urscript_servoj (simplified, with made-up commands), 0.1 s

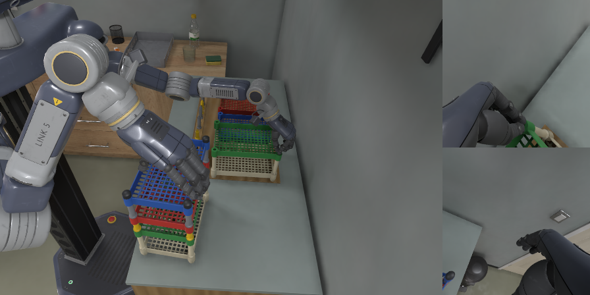R joints 29 102 -37 71 57 -113 27, 561 -209 525, 0 0 -100, 100 0 0, 96, tips 15 -12 123, 21 106 124, 4 106 125, -13 107 122, -28 104 102. L joints 23 69 -42 40 41 -63 -3, 734 277 179, -1 -1 -100, -99 10 0, 0, tips 13 -42 124, 21 -50 125, 5 -51 125, -12 -50 122, -28 -53 110. Torso joints 643. Base. Camera 733 -520 945, -19 68 -71, 95 30 4
right: servoj([0.5029, 1.7785, -0.6403, 1.2455, 0.9863, -1.9807, 0.4775])
right: rq_move(0)
right: set_thumb([0.015, -0.012, 0.123])
right: set_index([0.021, 0.106, 0.124])
right: set_middle([0.004, 0.106, 0.125])
right: set_ring([-0.013, 0.107, 0.122])
right: set_little([-0.028, 0.104, 0.102])
left: servoj([0.4041, 1.2012, -0.7259, 0.7001, 0.7230, -1.1016, -0.0605])
left: rq_move(255)
left: set_thumb([0.013, -0.042, 0.124])
left: set_index([0.021, -0.050, 0.125])
left: set_middle([0.005, -0.051, 0.125])
left: set_ring([-0.012, -0.050, 0.122])
left: set_little([-0.028, -0.053, 0.110])
set_torso([0.643])
set_base([0.000, 0.000, 0.0000])

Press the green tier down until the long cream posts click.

right: servoj([0.5006, 1.7775, -0.6433, 1.2402, 0.9844, -1.9766, 0.4752])
left: servoj([0.3987, 1.1758, -0.7274, 0.6837, 0.7140, -1.0631, -0.0689])
left: set_thumb([0.015, -0.046, 0.123])
left: set_index([0.021, -0.051, 0.125])
left: set_middle([0.004, -0.051, 0.125])
set_base([0.000, 0.000, -0.0001])
